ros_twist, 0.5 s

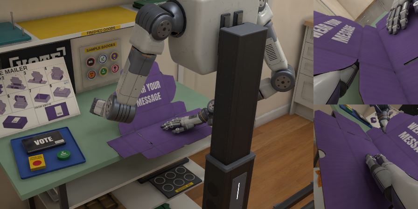R 241 -67 778, 14 19 -97, 68 69 24, 33, tips 55 104 74, 27 145 92, 5 158 95, -18 149 92, -40 123 83. L 450 111 815, 11 -27 -96, -14 95 -29, 29, tips 54 -104 75, 27 -143 97, 5 -153 102, -18 -145 97, -39 -121 88. Base. Camera -900 934 1766, 71 -53 -47, -59 -80 0

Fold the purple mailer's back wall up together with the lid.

right_twist: {linear: {x: 0.000, y: 0.000, z: 0.000}, angular: {x: 0.00, y: 0.00, z: 0.00}}
right_gripper: {position: 0.018}
right_thumb: {thumb_x: 0.000, thumb_y: 0.000, thumb_z: 0.000}
right_index: {index_x: 0.000, index_y: -0.001, index_z: 0.005}
right_middle: {middle_x: 0.000, middle_y: -0.005, middle_z: 0.004}
right_ring: {ring_x: -0.001, ring_y: 0.003, ring_z: -0.004}
right_little: {little_x: 0.000, little_y: -0.002, little_z: 0.003}
left_twist: {linear: {x: -0.093, y: 0.007, z: 0.024}, angular: {x: 0.10, y: -0.24, z: -0.04}}
left_gripper: {position: 0.030}
left_thumb: {thumb_x: 0.003, thumb_y: 0.001, thumb_z: 0.000}
left_index: {index_x: 0.000, index_y: 0.000, index_z: 0.000}
left_middle: {middle_x: 0.000, middle_y: 0.000, middle_z: 0.000}
left_ring: {ring_x: 0.000, ring_y: 0.000, ring_z: 0.000}
left_little: {little_x: 0.000, little_y: 0.000, little_z: 0.000}
cmd_vel: {linear: {x: 0.000, y: 0.000}, angular: {z: 0.000}}
